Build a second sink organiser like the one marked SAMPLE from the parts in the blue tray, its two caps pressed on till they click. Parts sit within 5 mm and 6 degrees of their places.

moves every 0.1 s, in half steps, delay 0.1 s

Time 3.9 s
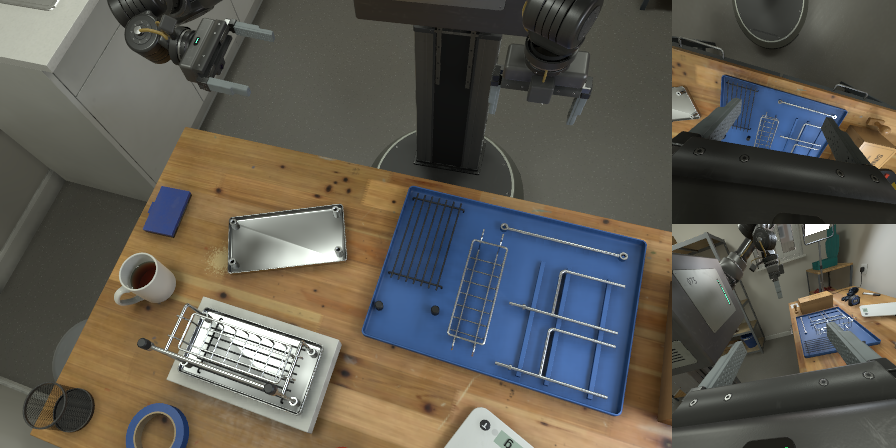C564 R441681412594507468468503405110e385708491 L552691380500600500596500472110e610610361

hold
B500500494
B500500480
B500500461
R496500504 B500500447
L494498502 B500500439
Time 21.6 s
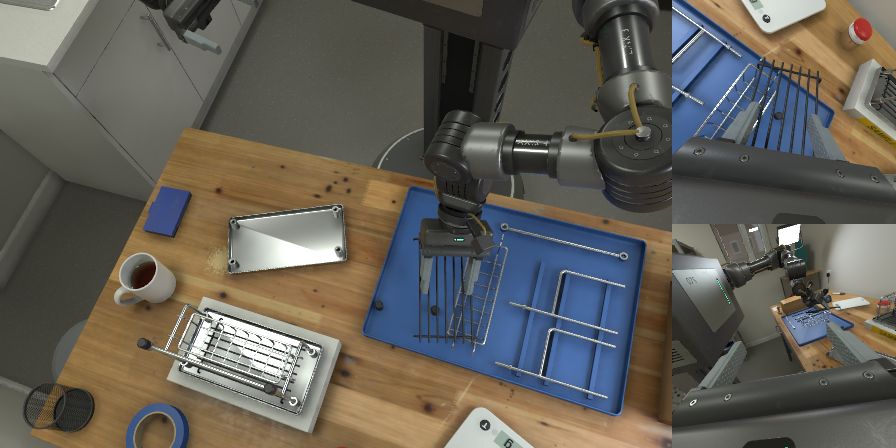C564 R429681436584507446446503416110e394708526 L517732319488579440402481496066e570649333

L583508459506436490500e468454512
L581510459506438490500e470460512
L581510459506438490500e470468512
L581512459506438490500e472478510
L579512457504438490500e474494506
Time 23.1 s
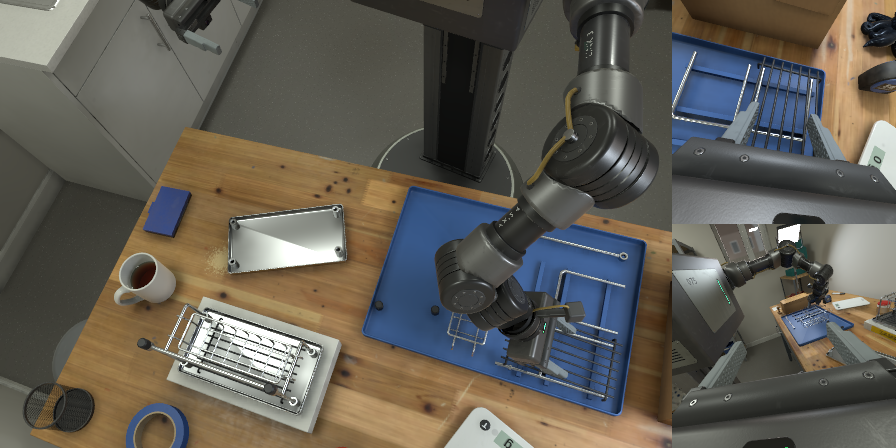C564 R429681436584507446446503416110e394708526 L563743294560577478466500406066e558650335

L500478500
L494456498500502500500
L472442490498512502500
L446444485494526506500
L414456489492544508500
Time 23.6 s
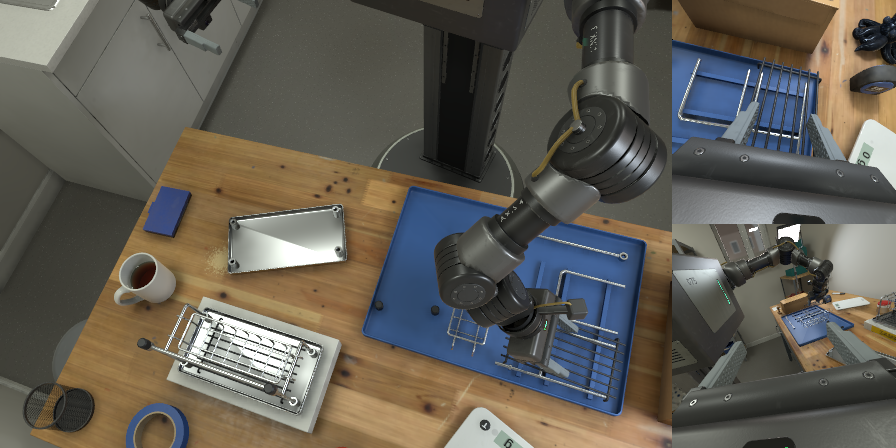C564 R429681436584507446446503416110e394708526 L562737293559577476463500407066e559645335

L396470502492554508500
L390484516492562506500e476462514
L392488524490564506500e478464514
L398494530490564506500e480472512
L402496533492564504500e484480510
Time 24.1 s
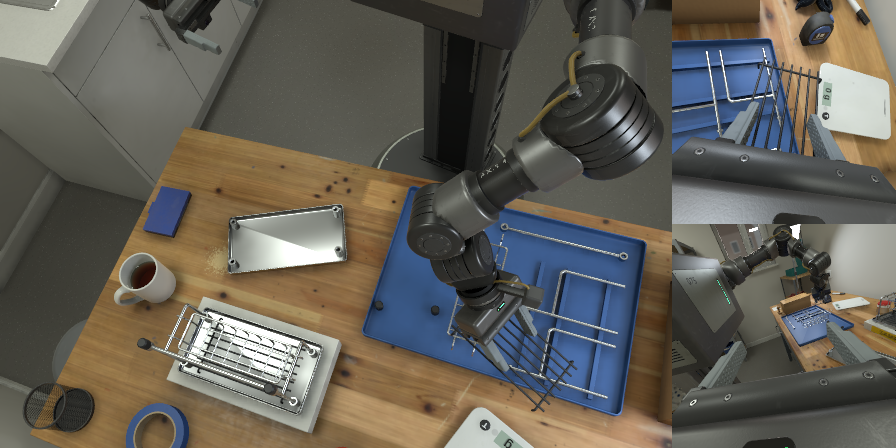C564 R429681436584507446446503416110e394708526 L538730294538577449427491432066e555635338

L407500537492564502500
L409502539492564502500e502506498
L411504543492562502500e518524488
L413504545492562502500e526532484
L413504547492564502500e532540482
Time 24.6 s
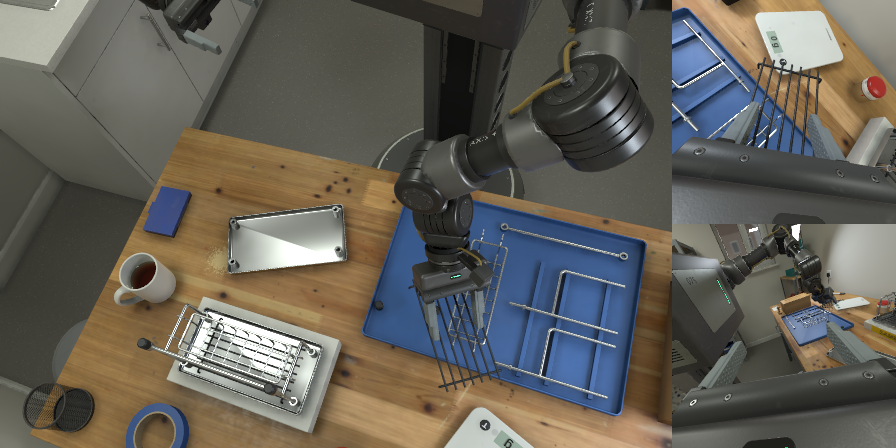C564 R428681436584507446446503416110e394708526 L515730303504574432403486479066e553635339

L415504549492564502500e532536484
L415506551492564502500
L415506555492564500500
L413508559492564500500e538540485
L413510563490564500500e536548485
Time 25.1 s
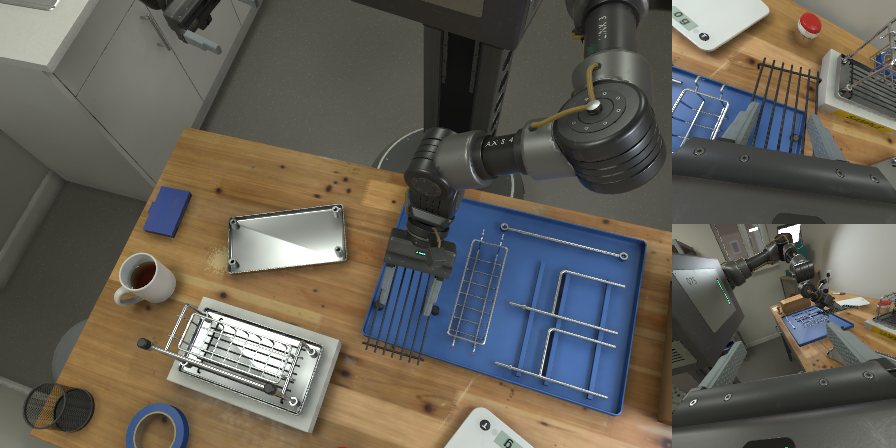C564 R429681436584507446446503416110e394708526 L494731315467569436406485532066e559642335

L413512565490564500500
L411512569492564500500
L407512575492564500500
L403514581492566500500e474526502
L399518588492566498500
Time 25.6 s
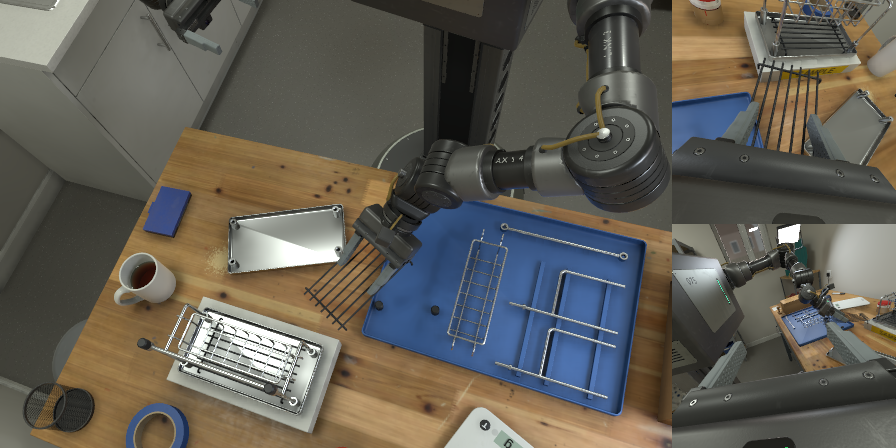C564 R429681436584507446446503416110e394708526 L473734331438565456436490576066e563651334

L395520592490564498500
L395526598490562498500
L401528596492556498500e420528525
L421528577494542500500e428520527
L445526555496528500500e446518521
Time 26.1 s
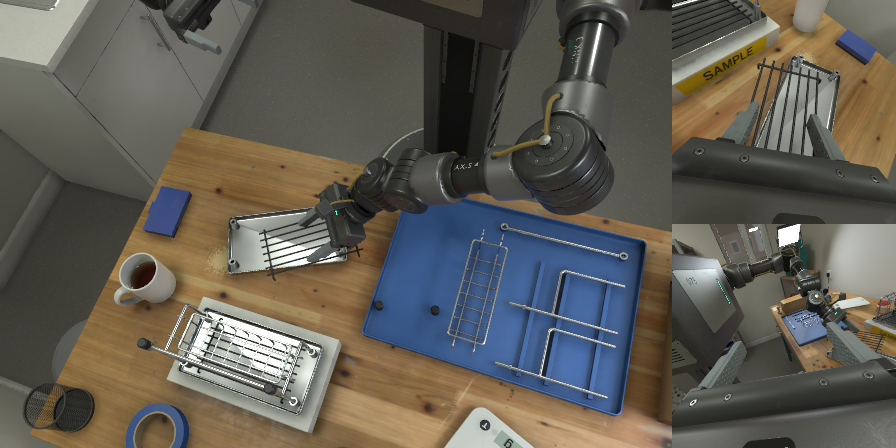C564 R429681436584507446446503416110e394708526 L448739352425565487481498598066e548658337

L474518528498514500500
hold
hold
hold
hold
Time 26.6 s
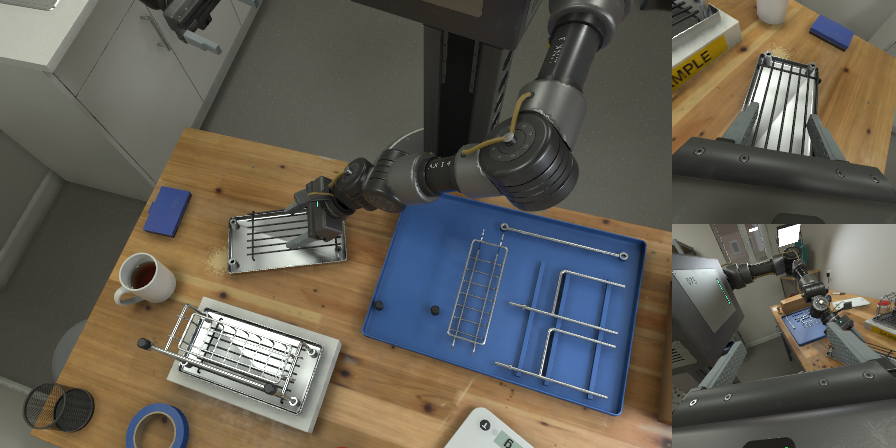C564 R429681436584507446446503416110e394708526 L441743360424564495494500600066e540660340

L488502500
L476504498
L472506498
L476506498
L482508498
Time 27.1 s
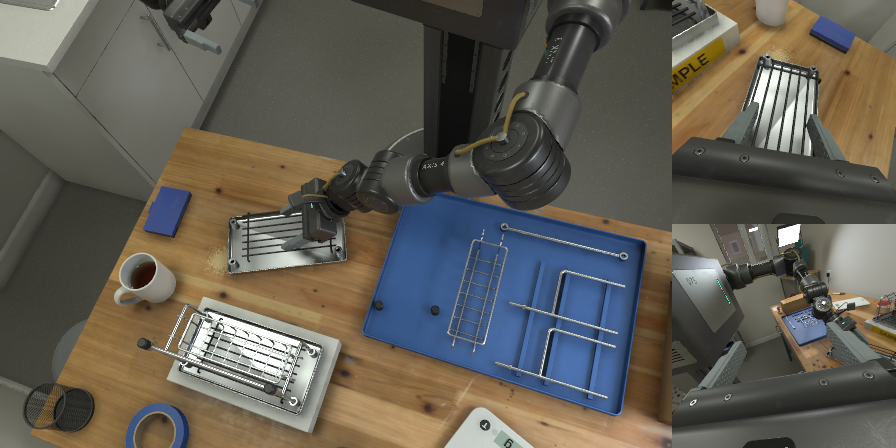C564 R429681436584507446446503416110e394708526 L437744360424565495494500600066e538661341

L486508498
L494508500
L498506500
L502512500
L500518500
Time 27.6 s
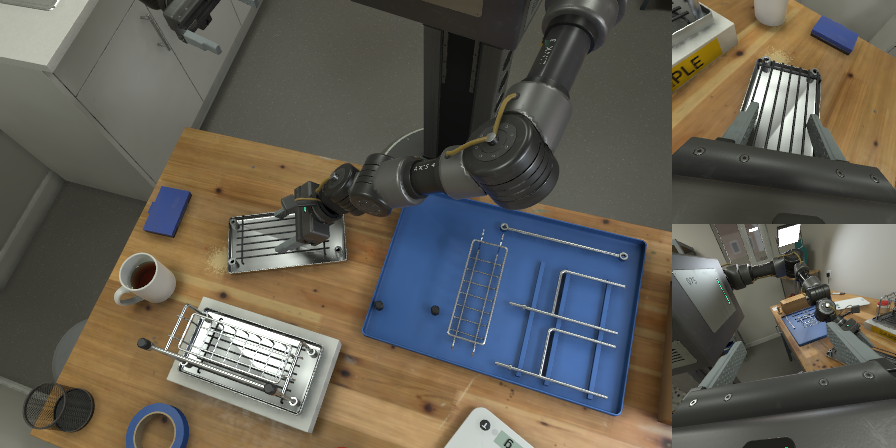C564 R429681436584507446446503416110e394708526 L434746359424565495494500600066e536664343

L502526500
L500528500e502532502
L502524500e508538500
L500516500e512528498
L502510500
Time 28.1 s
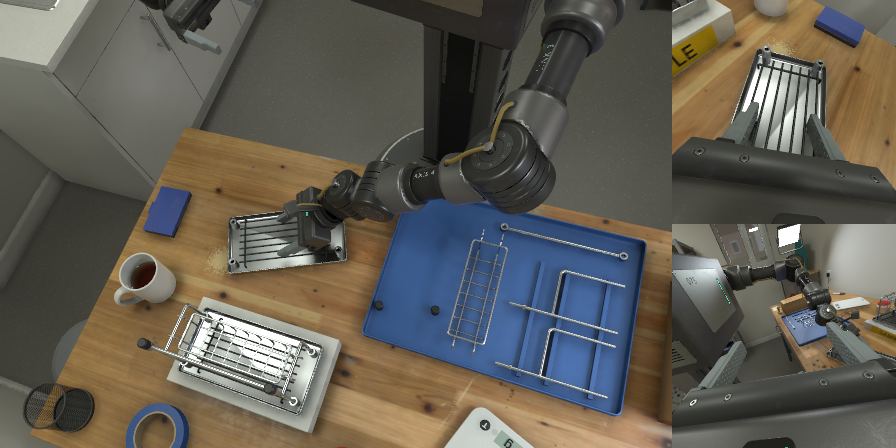C564 R429681436584507446446503416110e394708526 L434751359424564495494500600066e536670343

hold
hold
hold
L500500500500500500503
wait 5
L500500500500500500496
hold
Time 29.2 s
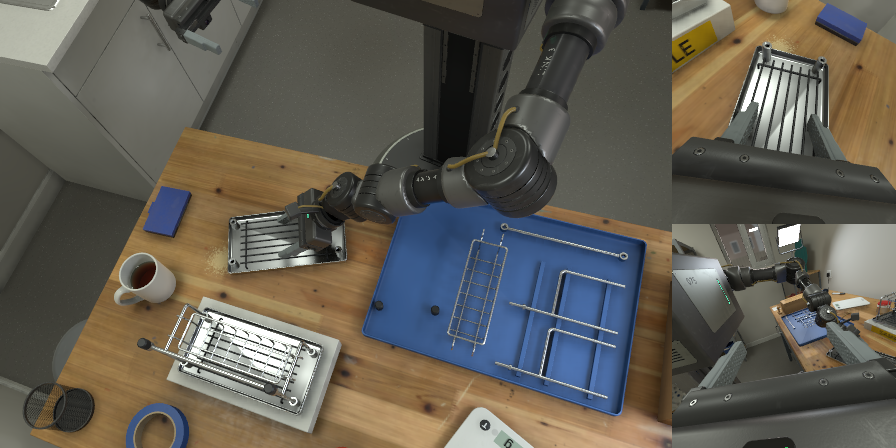C564 R429681436584507446446503416110e394708526 L434753359424564495494500600067e537672343

hold
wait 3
L500496500
L500490500
L500484500
L502480500
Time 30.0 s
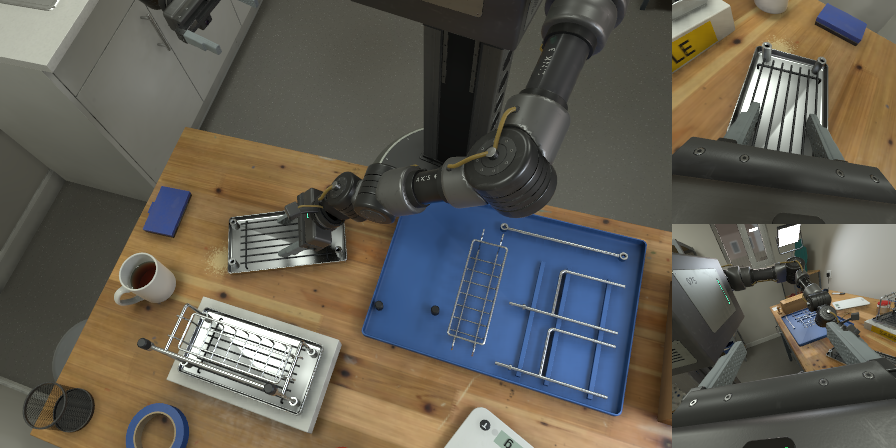C564 R429681436584507446446503416110e394708526 L434752359424564496494500600063e537671343

L502478502
L500480502
L500488500
hold
hold
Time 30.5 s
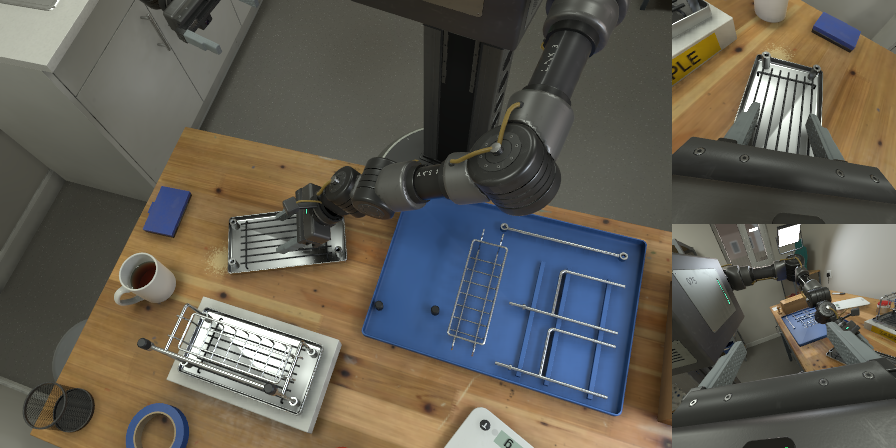C564 R429681436584507446446503416110e394708526 L434748359424564495494500600063e537668342

hold
L502474498500500500539
L510450492500496500500
L534432471502484500500
L563436449504470500500
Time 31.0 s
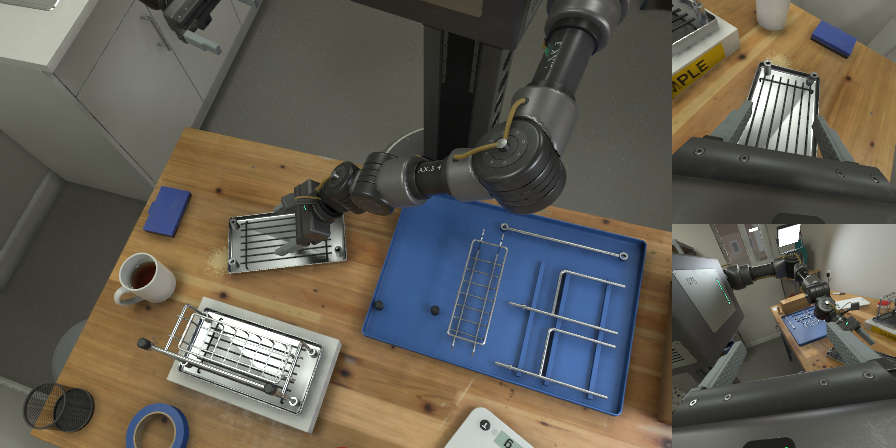C564 R428681436584507446446503416110e394708526 L436742358424564494492500600089e538665341

L587444429506454500500e568450473
L603460418506444500500e562452477
L607476420506438498500e554464485
L605486424506438498500e542472489
L599490428506436498500e522476496
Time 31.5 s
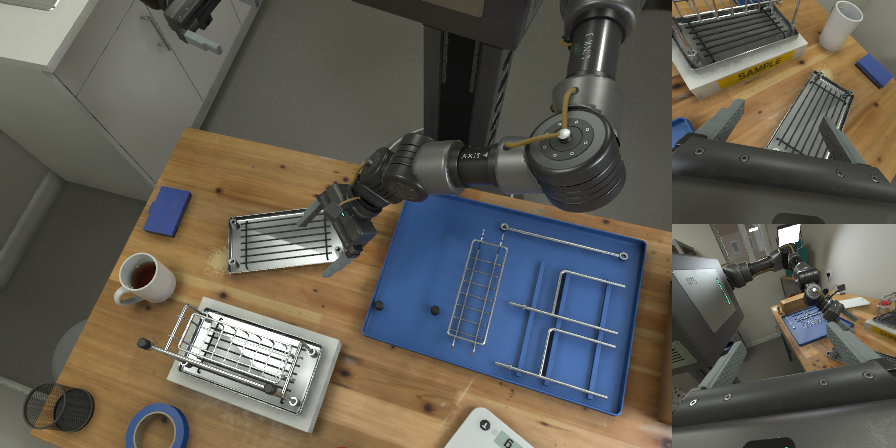C564 R429681436584507446446503416110e394708526 L458732342432566467453495588102e553654336

L597494433506436498500e504474502
L595498437506436498500e486476506
L593500441506436498500
L591502445506436498500
L589504447504434498500e454472519
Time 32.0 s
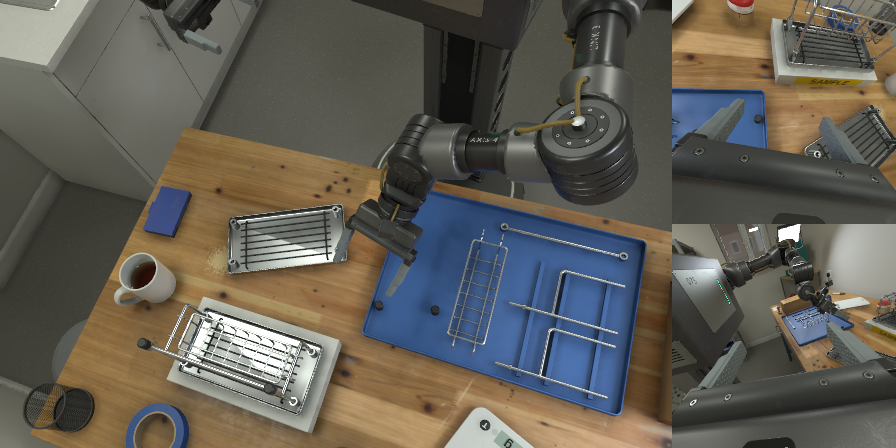C564 R429681436584507446446503416110e394708526 L481730327456569442416491553102e555648336

L589506451504434496500e448462523
L589506453504434496500e442452529
L591506455506434496500e452448529
L593506455506434498500e466462523
L595508459506434498500e478470516
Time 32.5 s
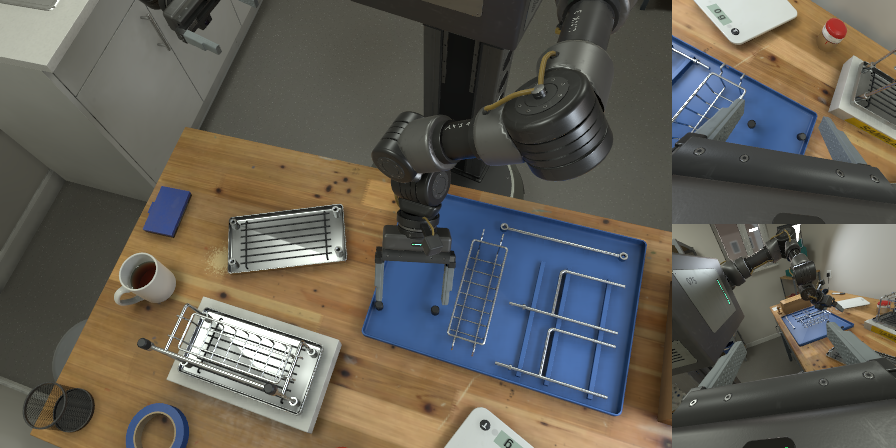C564 R429681436584507446446503416110e394708526 L502732315492572431400491503102e545640340

L595510461506436496500e490490506
L595512461506436496500e504500498
L597514461506434496500e516514490
L601514462506434498500e516508492
L601514464506436498500e516508492
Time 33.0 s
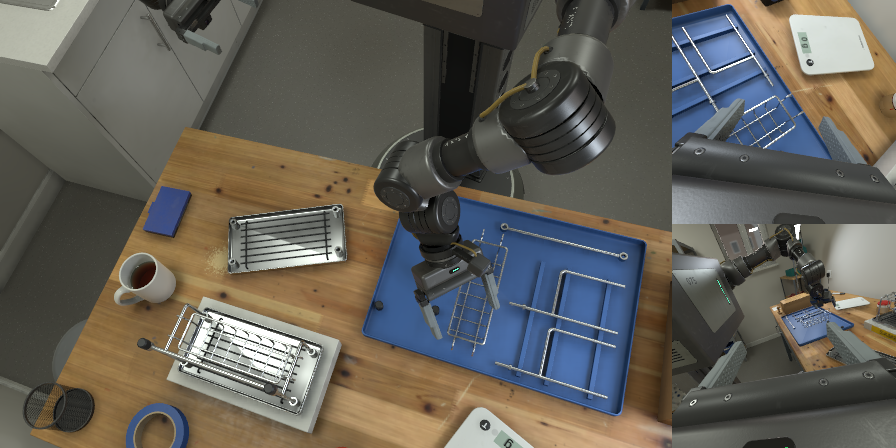C564 R429681436584507446446503416110e394708526 L525734306528575440413494451102e544638341

L605516464506438498500e528516486
L609520464506438498500e538532479
L615524462506440498500e542540477
L615528462504442498500
L596528471504454498500
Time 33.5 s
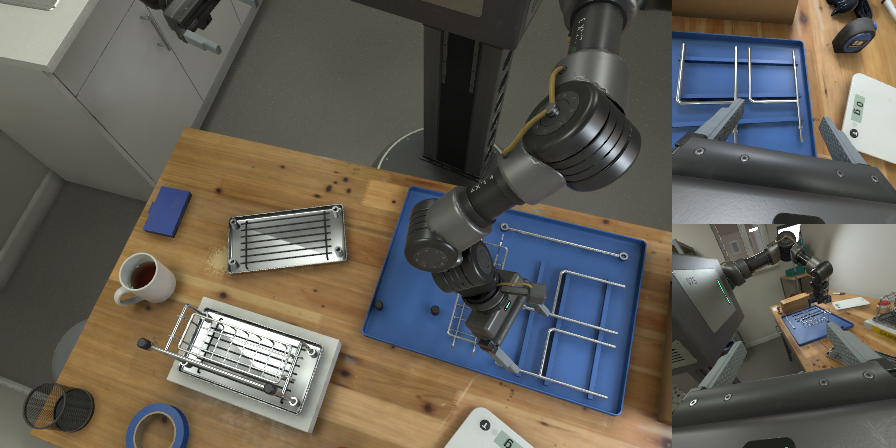C564 R429681436584507446446503416110e394708526 L551739297554577466448499414102e552643337

L570528481502470498500
L538516489502486498500
L514506496
hold
hold
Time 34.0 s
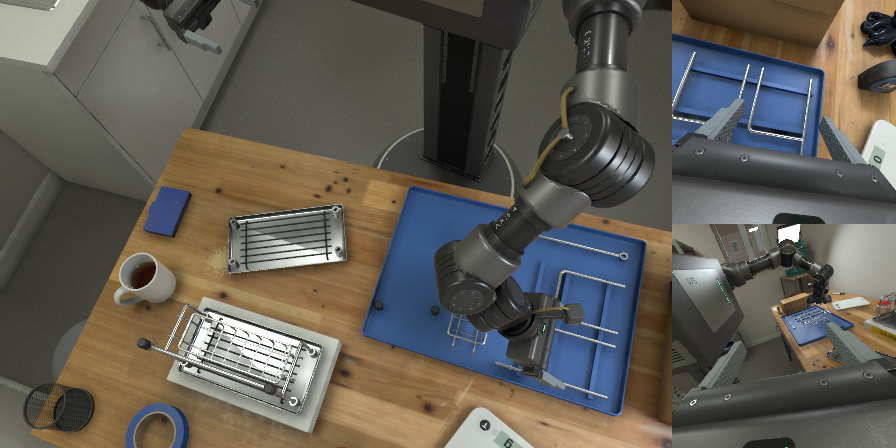C564 R429681436584507446446503416110e394708526 L563743294560577478465501406102e557650335

hold
L512518498
L522534494498498500500
L530548492
L528548490
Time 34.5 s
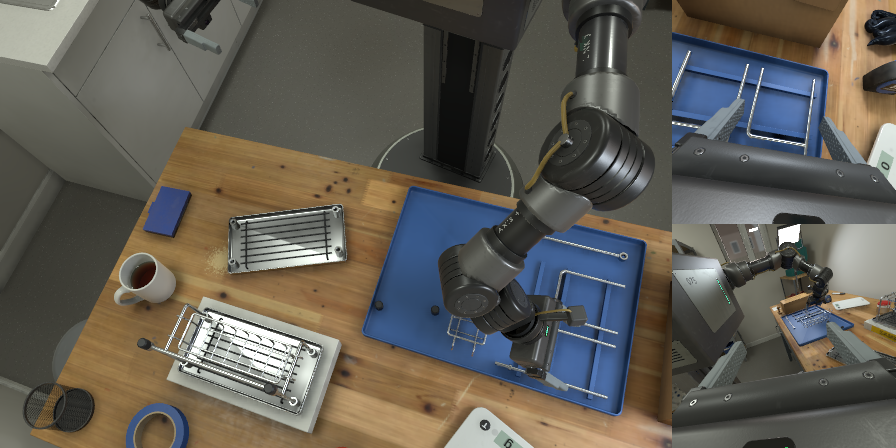C564 R429681436584507446446503416110e394708526 L565747293561576478466500406102e558652334

L524540492
L518528496
L508514498
hold
hold
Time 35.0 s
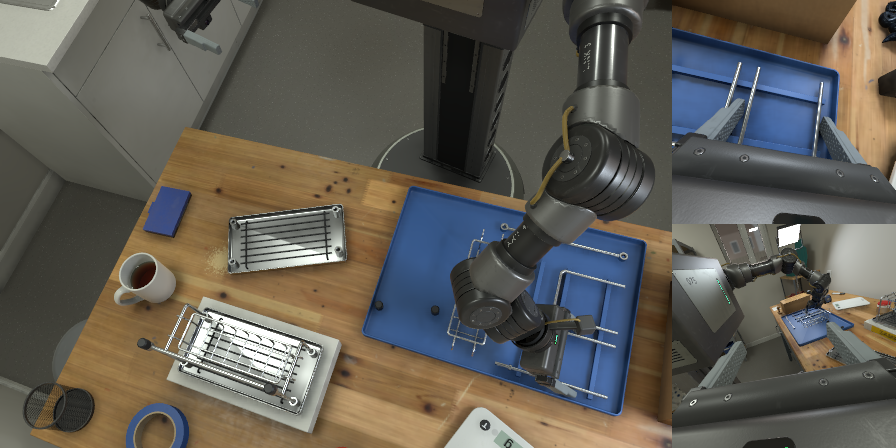C564 R429681436584507446446503416110e394708526 L570755292561576478466500406102e560659334

L500500500
hold
L500500500500500502460
L500500500500500502460
L500500500500500500460
hold
L500500498500500500490
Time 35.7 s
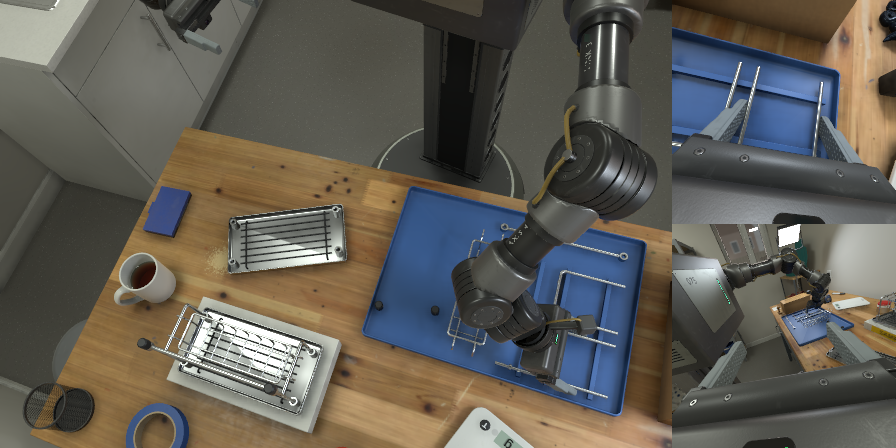C564 R429681436584507446446503416110e394708526 L570755292560577478466500406095e560658334

L500500500500500500490
L502500500500500500490
hold
hold
L500500500
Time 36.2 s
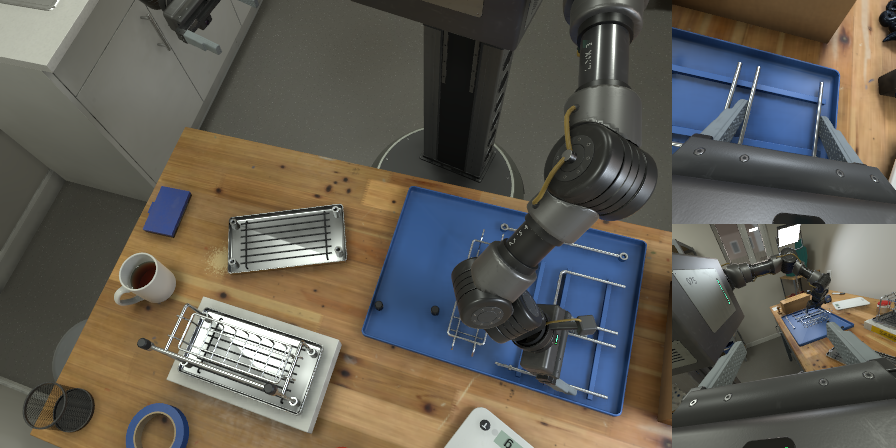C564 R429681436584507446446503416110e394708526 L570755292560577478466500406095e560658334

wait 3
L498478500
L494456500498500502500
L472436500488508508500e514436500
L448430505478516514500e518422504
L414426511470524524500e516416508
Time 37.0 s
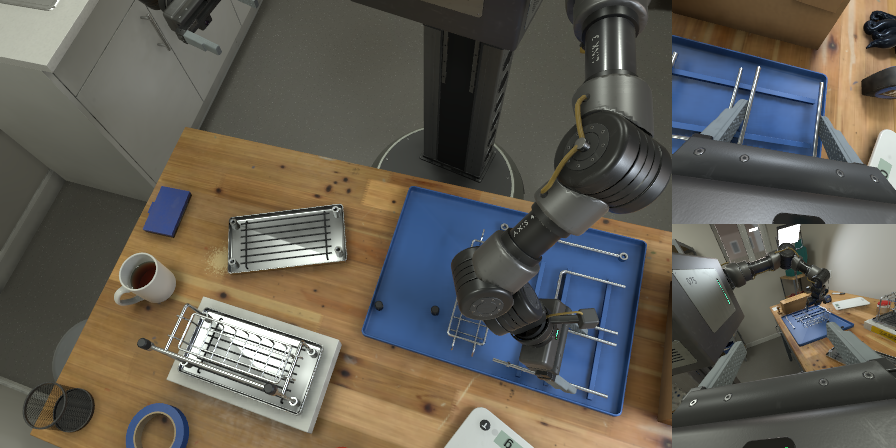C564 R429681436584507446446503416110e394708526 L567746291557577473463495407095e562652334

L390426516466526533500e512420512
L372432522467526537500
L366440528469524538500
L366450534475522538500
L367456536481520540500
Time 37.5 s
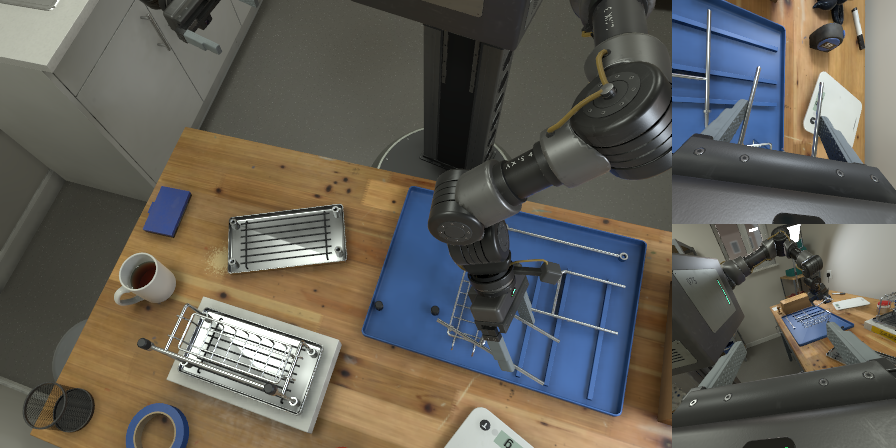C564 R429681436584507446446503416110e394708526 L539730296527577443452459422095e563635336

L365464540487518540500e466476515
L365470544491514540500
L363474550495512540500
L363478552499510540500
L363484554503508540500e458504513
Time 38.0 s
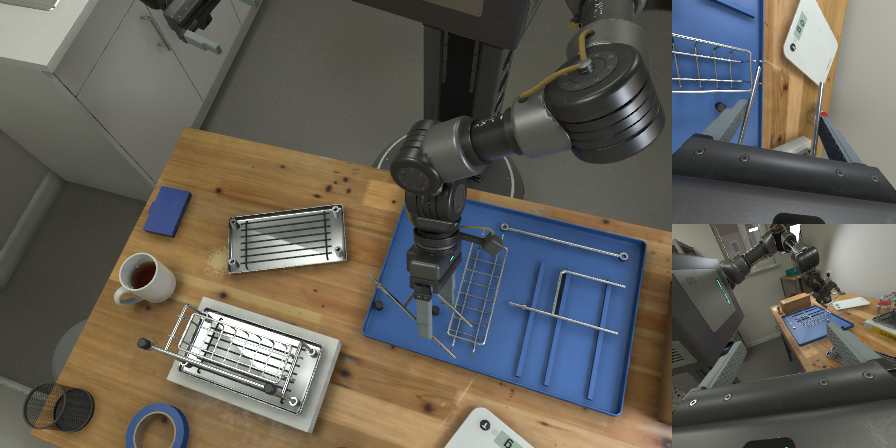C564 R429681436584507446446503416110e394708526 L506722307494575434460437433095e555630339

L367488556509506540500e458508513
L367492560515506542500e460514511
L367496562519504540500e466522507
L365502564523504540500e464530507
L367506566527502540500e462538507
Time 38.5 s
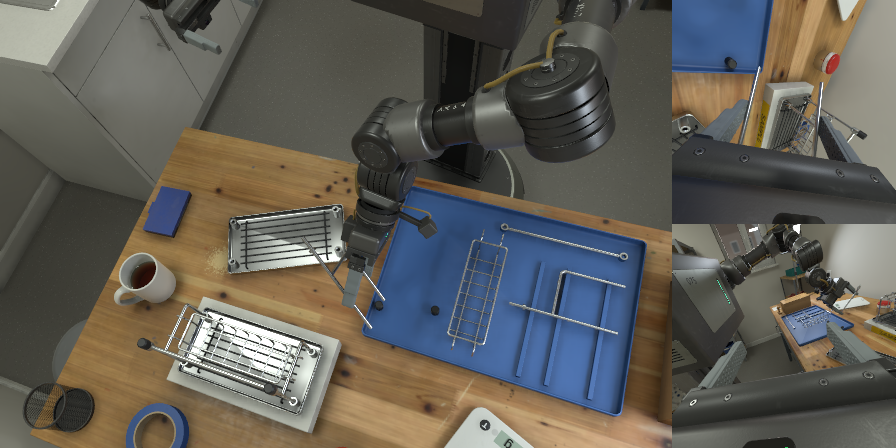C564 R429681436584507446446503416110e394708526 L474720320467574441479434428095e545633342

L369510568531502540500e464544505
L371512570535500537500e466552505
L373516570539500535500e464560507
L375518572543500535500e464566509
L375524574545500535500e462572513
